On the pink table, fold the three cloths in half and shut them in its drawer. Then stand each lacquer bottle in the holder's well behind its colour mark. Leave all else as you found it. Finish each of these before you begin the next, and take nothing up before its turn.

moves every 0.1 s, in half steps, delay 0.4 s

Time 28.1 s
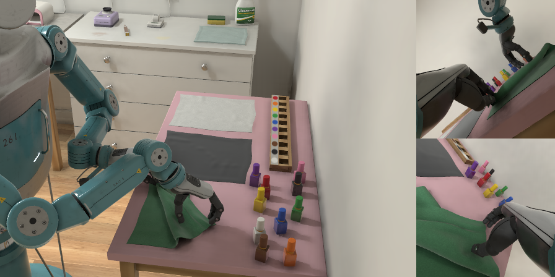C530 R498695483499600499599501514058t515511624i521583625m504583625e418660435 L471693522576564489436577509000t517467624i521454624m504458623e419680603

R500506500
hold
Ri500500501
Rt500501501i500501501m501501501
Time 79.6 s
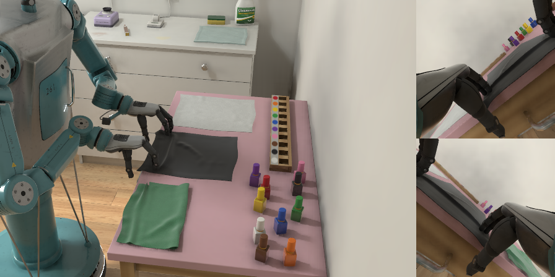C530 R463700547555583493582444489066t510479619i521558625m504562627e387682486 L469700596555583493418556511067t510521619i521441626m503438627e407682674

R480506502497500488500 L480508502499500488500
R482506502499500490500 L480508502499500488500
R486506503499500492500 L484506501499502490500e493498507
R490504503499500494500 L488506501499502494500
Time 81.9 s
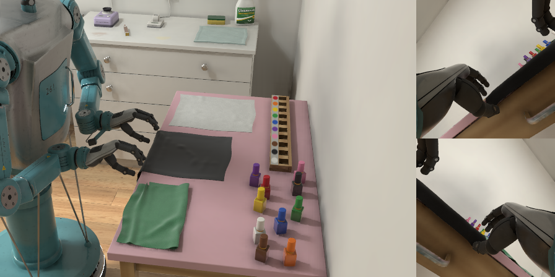C530 R453700548586550489549413493043t515516624i522576626m504571625e376684486 L459700597586550489451587506043t515487625i521424625m504435626e396683676

R502514496498500480500 L502510500498500480500
R504512496498500482500 L502508500498500482500
R506508497497500484500 L506506499497500484500
R514504495497500486500 L514504497497500486500
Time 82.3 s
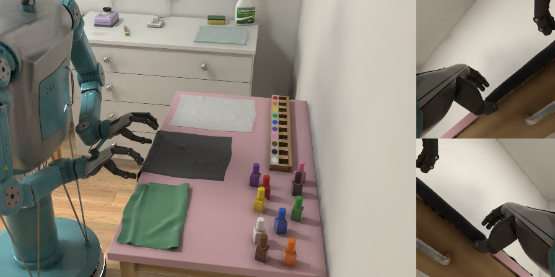C530 R452702547592536488536407495044t515517624i522576626m504576625e377685488 L459701597593536488465593505044t515483625i521424625m504424626e397685673

R520502496497500490500 L520502496499500490500
R516500497499500494500 L516500497
hold
L500500500500500500500
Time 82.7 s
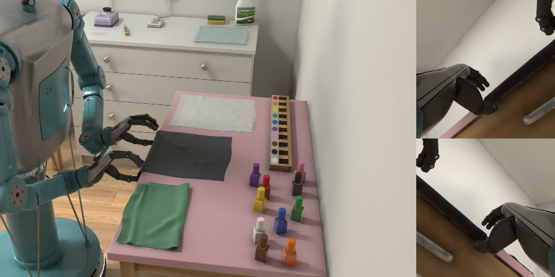C530 R453703546597523488522403497044t515517624i522576626m504576625e379686491 L460702597597522487478597503044t515482625i521424625m504424626e398686670

L500500500
hold
hold
R500502500
hold
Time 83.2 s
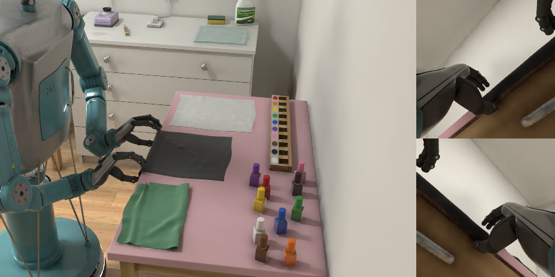C530 R456703545598517487517401498044t515517624i522576626m504576625e381686492 L463702596598517487483598502044t515482625i521424625m504424626e400687668

R500502500
hold
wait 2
R500498500t500506500i500494500m500495500 Lt500494500i500504500m500506500
R502496498 L502500500
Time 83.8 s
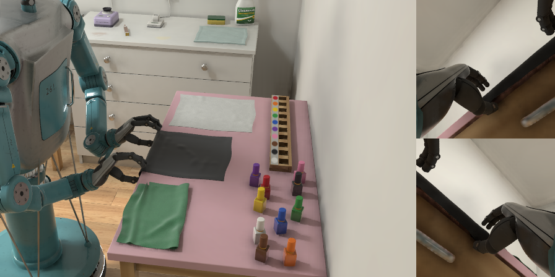C530 R456704545598517487517402498044t515517624i522576626m504576625e381686492 L463702596598518487483598502044t515482625i521424625m504424626e400687668

R502496498i500493500m500495500 L502498500i500504500m500506500
R502496500t500504500i500493500m500495500 L502496500t500495500i500504500m500506500
R502494500t500504500i500493500m500495500 L502496500t499500500i500504501m500506500
R500494500t500504500i500493500m500495500 L502496500i500504501m500506500
R500492500t500503500i500493500m500495500 L500494500i500505500m500506500
R500492500t500502499i500493499m500495500 Li500507500m500506500
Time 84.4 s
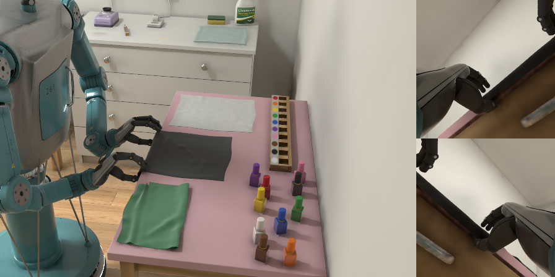C530 R457703545598517487517402498033t515523624i521570626m504571625e381686492 L463702596598518487483598503034t515478625i521428625m504430626e400687668

R500492500t500503499i500493499m500495500 L500496500i500507499m500506499
R500494500i500493500m500495500 L500496500i500507500m500506500
R500494500m500495500 Li500506500m500506500
Rt500505500i500494500m500495500 L500498500i500505500m500505500
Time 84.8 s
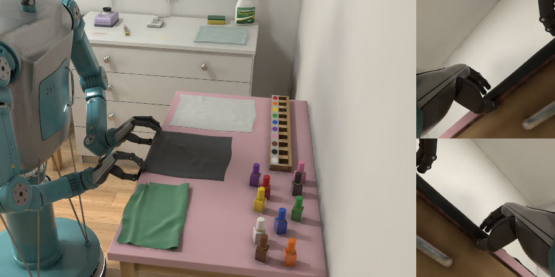C530 R457702545598518487518402498027t515521625i522561626m504565625e381686491 L463701596598518487482598503030t515480625i521433626m504437626e400686668

R500498498i499492498m500495500 L500498500i500507500m500506500
R500498498t500506499m500495500 Li500506500m500506500
R500500500i499497499m500495500 L500500500i500507499m501507499
Rm500494500 Lt501495500m501503499
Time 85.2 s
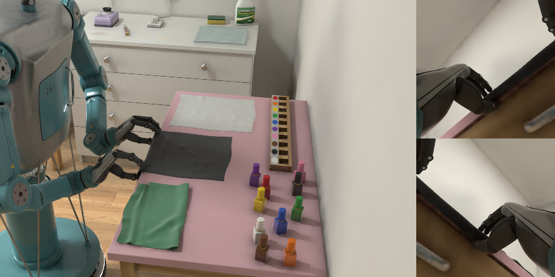C530 R456701545598518487517402498024t515518625i522554626m504559625e381686491 L463701596598518487482598502023t515481625i521441626m504445626e400686668

Rm500494499 Lt502480496i498511496m501508496
Rt501513498i500493497m500497498 L500504500t503466489i497519490m501513492
Rt501515498i499491497m500497498 Lt505456481i496527485m501518490
Rt501516498i499491497m500496498 Lt505456481i497527485m502518490
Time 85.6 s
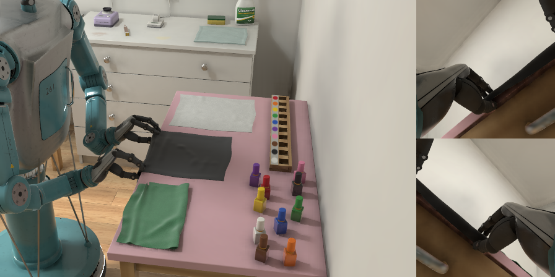C530 R456700545598517487517402498021t515517625i521552626m504553626e381686491 L463700596598517487483598502016t515479625i522449626m504449627e400686669

Rt501516498i499491497m500496498 Lt505456481
R502502498t501517497i499490496m501495497 Lt505455480i496526485
Rt501512498i499492497m501495498 Lt506454480
Rt500511498 Lt506453480
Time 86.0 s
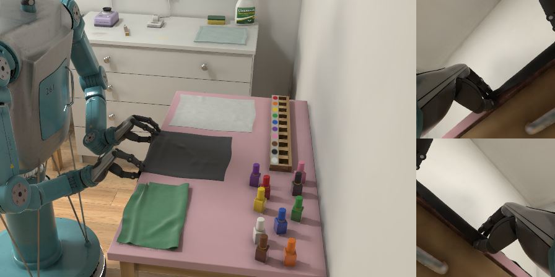C530 R456700545598517487517402498017t515519625i521551626m504552626e381686491 L463700596598517487483598502012t515477625i521452625m504449627e400686669

hold
Lt506452479
R504502498 L500502500
R502500500t501509498 L498502502
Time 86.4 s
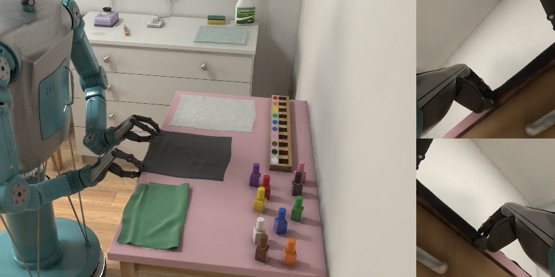C530 R456700545598518487517402498013t515523625i521550625m504551626e380686490 L463700596598517487483599502010t515477625i521454624m503450627e400686669

Rm500496498 L498500502
Rt501507499
R500500500t500506499i500494497m500496498 L496500502
Rt500507498
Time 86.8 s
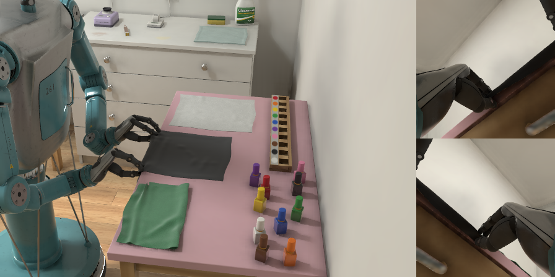C530 R456700545598517487517402498009t515526624i521548625m505550626e380686490 L463700596598517487483599502010t515476625i521454624m503450627e400686669

Rt500508498i499494497m500496498 L496498502
Rt501509498i499494498m500496498
Rt501509498i499493497
Rt501510497i499492497m500495498
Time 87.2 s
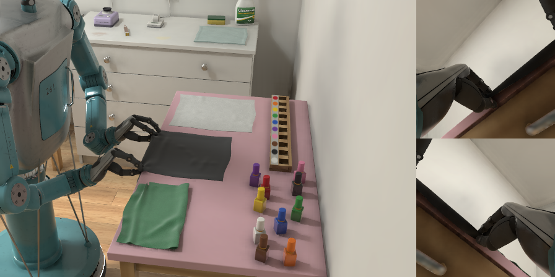C530 R455700545598517487517402498002t515530624i521546624m504549625e380686490 L463700596598517486483599502009t515476625i521455624m503450627e400686669

Rt501512497m501494498
Rt501514496i498492496m501493497
Rt501515496i497491496
R500502500t501516495 L494500501
R500500500t501517495i498490495 L492500501
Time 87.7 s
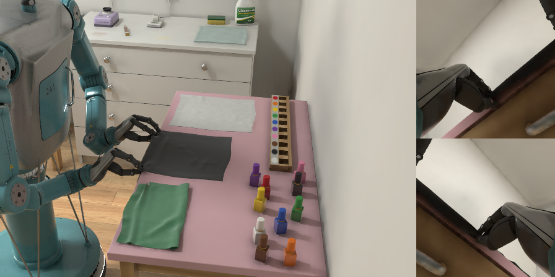C530 R455700545598517487517401498000t516531623i522545624m504548625e380686490 L463700596598517486483599502009t515477625i521456623m503450627e400686669

Rt502518494i501488494m500493496 L490498501
R498498500t503519494 L488496503
Rt503519493i500487494m501492496
R500498502t502520493i498486493
R500498502t502521492 L488494501
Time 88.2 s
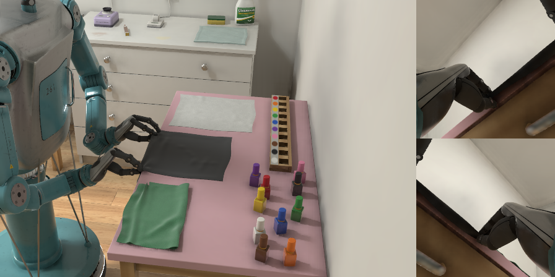C530 R455700545598517487517401498000t514532624i518545624m505547625e380685490 L463700596598517486483599502009t515476625i521456623m503450627e400686669

R500496502t503522492i498485493m499492496
R498496500t503523491i498485492 L488492501i497521487
R498496500t502524490i497484491m499492495 L488490501e501498506
Rt502526490
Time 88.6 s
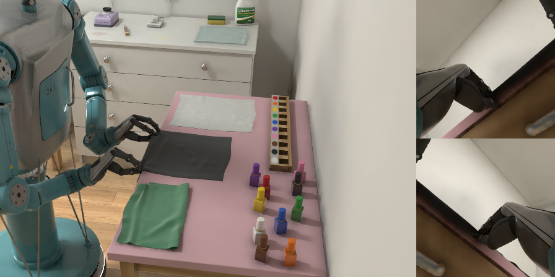C530 R455699545598517487517402498000t515533624i520546624m506546625e380685490 L463700596598517486483599502009t515477625i521457623m503451627e400686669

Rt503526489i497483491m500492495
Rt503527489i497482490
R498498500t503527488
Rt503528488i497480489 Lt505452480i497519488
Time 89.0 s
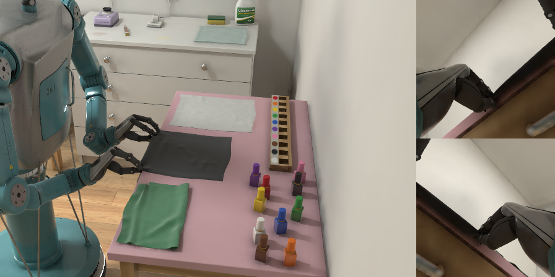C530 R455699545598518487517402498000t516533624i521545624m505545625e380685489 L463700596598517487483599503008t515477626i520458622m503452626e400686669

Rt503529487m502493496 L492496501t504459486i499508496m501507495
Rt504530486i497479488 L496500502t501478495i501491501m500490501
Rt504531486i497478488m502492495 L496502502t500494499i502480503m500485499
Rt504532485i497478487 L500502500t500498499i501478502m501484499
R502500500t504533484i497477487 L504508498i500481500m501490499
Rt504534483m501491494 Li499492500
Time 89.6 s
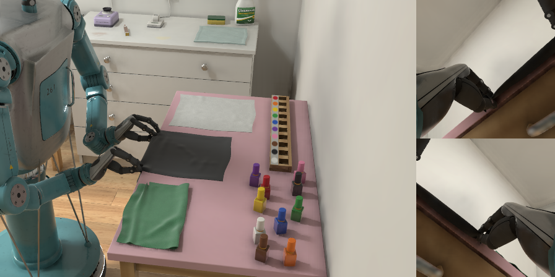C530 R455699545598518487517402498000t515534623i521546624m503543623e380685489 L463700596598517487483598502008t515478626i520459622m504452626e401686669

Rt505535483i496476486 L502506500m500499500
Rt505535482 Lt501504500i500501501
Rm501490493 L500502500
L498500500t500504500
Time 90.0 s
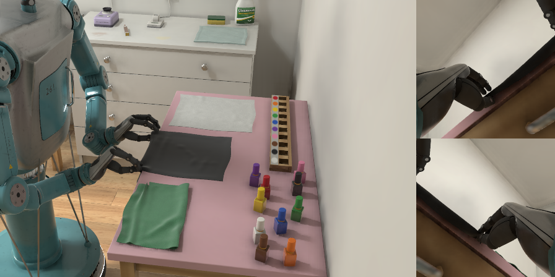C530 R455698546598517487517402498000t515534623i521546624m504543624e380685489 L462700596598517487483598502019t515469624i522436625m504435625e400686669

L496500500
L494500499t500499500
hold
hold
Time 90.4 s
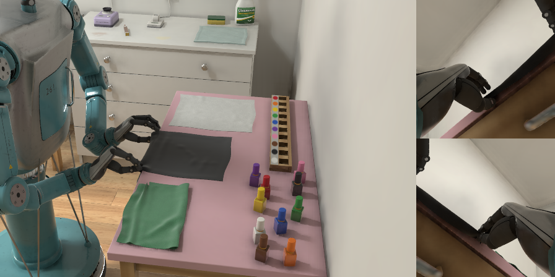C530 R455698545598517487517402498000t516534623i521546624m505543624e380685489 L462701596598518487482598502024t515473624i521434625m504434625e400686669

Lt500499500
hold
Lt500498500i500503500m500502500
L500498500t500496500i500506500m500504500
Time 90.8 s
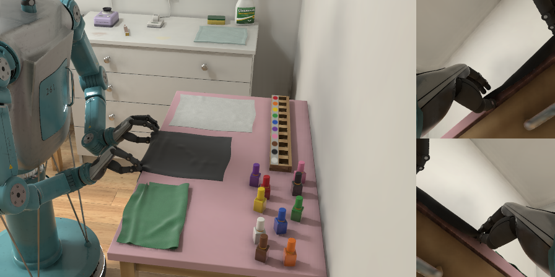C530 R455698545598517487517402498000t515535623i521546624m504543624e380685489 L461701596598518487483598503025t515473624i521434626m504434625e400686669

L500494500m500505500
L500494500t500496500i500506500m500505500
L500494500t499497500i500506500m500505500
Lt499497500i500506500m500505500
L500498500t500497500i500506499m500505500
Lt500496500i500506499m500505500
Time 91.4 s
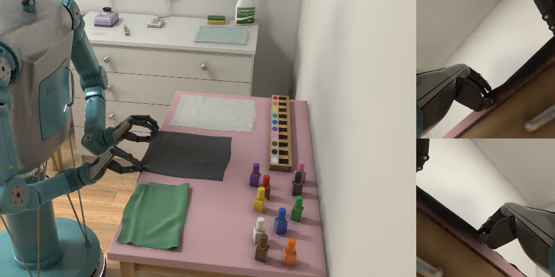C530 R455698545598517487517402498000t516535623i521546624m504543624e380685489 L461700596598518487483598503017t516470624i521439626m504438625e400686669

Lt500496500i500505499m500505500
Lt500496500i500504500m500505500
Lt500496500i500504500m500505500
Lt500495500m500505500
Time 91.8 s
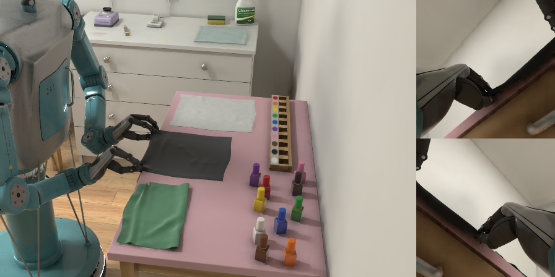C530 R455698545598517487517402498000t516535623i521546624m504543624e380685489 L461700596598518487483598503007t515466624i521446626m504444625e400686669

Lt500493500i500504499
Lt501491497i499506498m500503498
Lt502475490i497518492m501509495
Lt505462480i496527486m502515492
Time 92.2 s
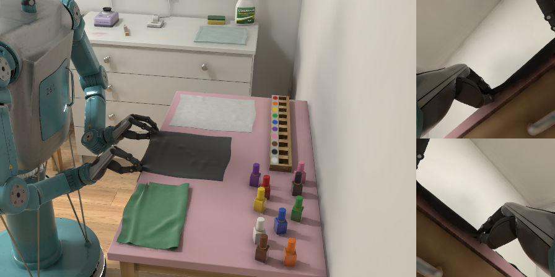C530 R455698545598517487517402498000t516535623i521546624m504543624e380685489 L461700596598518487483598502000t515464625i522449626m504450626e400686669

Lt506458477i495529484m502515492
Lm502514492
hold
R500498500 L502498500
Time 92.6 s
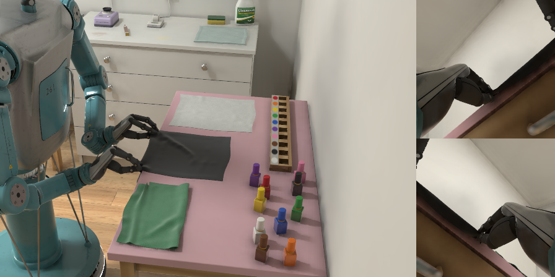C530 R455698545598517487517402498000t516535623i521546624m504543624e380685489 L461700596598518487483598502000t515462625i522450626m504452625e400686669

R502488500502500504500 L502488500500500504500
R504478500501500510500 L504474500501500508500
R506472499501500514500 L504468500503500512500
R506472499503500514500 L506468499503500514500
R508474499503500516500 L510470499501500516500
R510478499503500516500 L512474499501500516500
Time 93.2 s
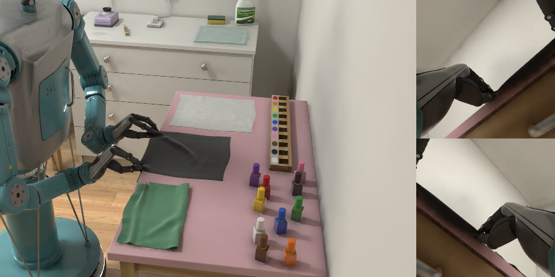C530 R455697545597519487518402497000t515535623i521546624m504543624e380685489 L462699596597519487482598502000t515462625i522450626m503454625e400686670

R510484499501500514500 L512482497503500514500
R510490499501500510500 L510488497503500512500
R506496499501500506500 L506494499
L502498500500500502500
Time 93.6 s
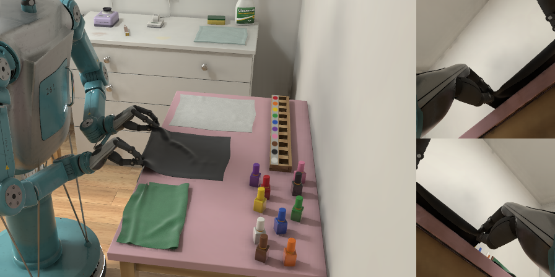C530 R457692545595530488529404496000t515535623i521546624m504543624e379684485 L463692596595529487471596504000t515462625i522450626m503454625e400684674

hold
hold
hold
hold
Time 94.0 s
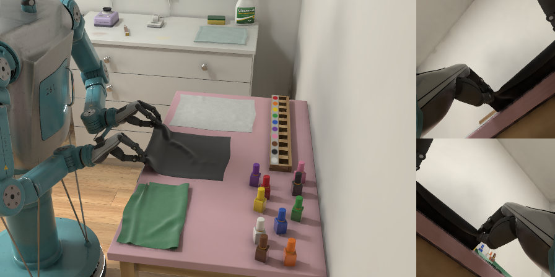C530 R458690545592537488537407495000t515535623i521546624m504543624e379683484 L465690596592537488463593505000t515462625i522450626m503454625e400683675

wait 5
R508490499499500506500e510496495 L508492499501500506500
R516482497501500512500 L516482497501500512500
R522478498503500516500 L522476498503500516500
R522476498502500518500 L522476496502500518500
R524474496502500518500 L524474496502500518500
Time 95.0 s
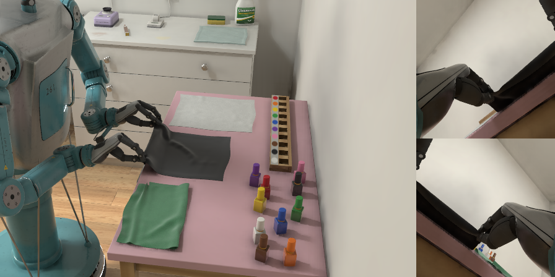C530 R458690545592538488537407495000t515535623i521546624m504543624e379683484 L465690596592538488463593505000t515462625i522450626m503454625e400683675

R529474495502500520500 L526474496502500520500
R530474497504500522500 L530474497502500522500e531494493
R532476497504500522500 L532476497502500522500
R535480495502500524500 L535480495504500524500
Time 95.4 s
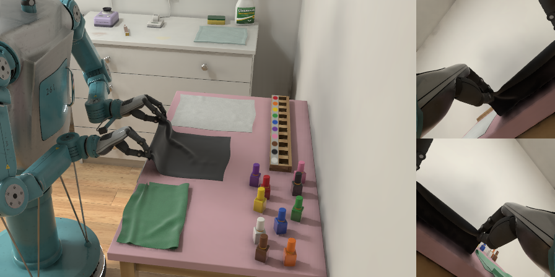C530 R462686545587547488547412494000t515535623i521546624m504543624e382682483 L469686595587547489453588506000t515462625i522450626m503454625e402683675

R537482493504500526500e542488504 L537482495504500526500
R539484495503500528500e548486504 L539484495503500528500
R541486496503500528500e549486508 L541486496503500528500
R541488494503500528500e551486511 L543488494503500530500
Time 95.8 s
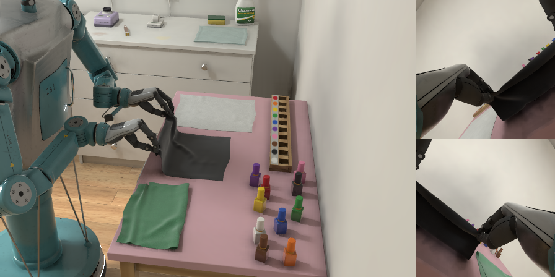C530 R469681544577562490562422492000t515535623i521546624m504543624e387681483 L476681594578562490438578508000t515462625i522450626m503454625e408682673

R543488494505500531500e551482513 L543490494503500530500t506459477
R545492494505500531500e553480515 L543492494505500531500
R545494494503500530500e551478515 L545494494505500531500
R545502494503500532500e549476516 L545500494503500532500
